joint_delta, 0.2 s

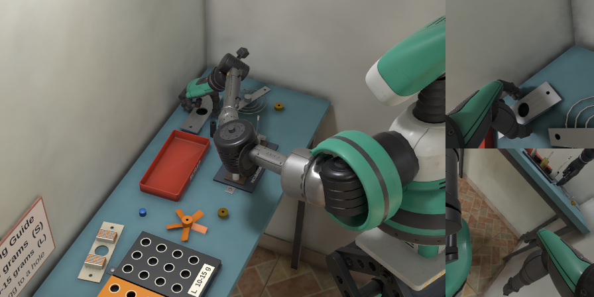R joints -41 43 3 136 43 -45 -24, 262 -200 693, 0 0 -100, 70 71 0, 96, tips 15 -12 123, 21 106 124, 4 106 125, -12 107 122, -28 104 102. L joints 81 17 -78 57 36 -74 75, 702 133 822, 1 0 -100, -87 -50 -1, 64, tips 15 -7 125, 23 -86 126, 6 -86 125, -10 -41 63, -21 -40 56. Torso joints 216. Base. Camera -554 938 2123, 59 -41 -70, -57 -82 0

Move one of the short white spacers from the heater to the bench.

R500500499499499501500500t500500500m500500500r500500500l500500500 L520516492534519477505495t500495500i500504500m500504500r500501503l500501504 B500500500
